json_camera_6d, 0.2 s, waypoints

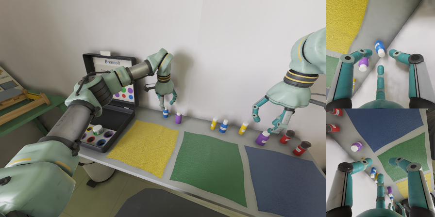R 361 51 428, 0 81 59, -98 12 -16, 45, tips 0 -31 147, 27 15 147, -27 15 147. L 12 -28 672, 5 70 72, -67 -50 54, 46, tips 0 31 147, 27 -15 147, -27 -15 147. Base. Head 20 36. Camera 475, 0 -81 -59
{"right": {"position": [0.361, 0.051, 0.428], "rotation": [0.200, 0.581, -0.789, -0.980, 0.116, -0.163], "gripper": 0.045, "thumb": [0.000, -0.031, 0.147], "index": [0.027, 0.015, 0.147], "middle": [-0.027, 0.015, 0.147]}, "left": {"position": [0.012, -0.028, 0.672], "rotation": [-0.737, 0.513, -0.440, -0.674, -0.504, 0.540], "gripper": 0.046, "thumb": [0.000, 0.031, 0.147], "index": [0.027, -0.015, 0.147], "middle": [-0.027, -0.015, 0.147]}, "base": [0.000, 0.000, 0.000], "head": [0.349, 0.629]}

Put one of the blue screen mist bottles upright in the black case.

{"right": {"position": [0.361, 0.051, 0.428], "rotation": [0.196, 0.582, -0.789, -0.981, 0.115, -0.159], "gripper": 0.045, "thumb": [0.000, -0.031, 0.146], "index": [0.027, 0.015, 0.147], "middle": [-0.027, 0.015, 0.147]}, "left": {"position": [0.014, -0.005, 0.695], "rotation": [-0.744, 0.503, -0.440, -0.666, -0.510, 0.544], "gripper": 0.045, "thumb": [0.000, 0.031, 0.146], "index": [0.027, -0.015, 0.147], "middle": [-0.027, -0.016, 0.147]}, "base": [0.000, 0.000, 0.000], "head": [0.349, 0.629]}
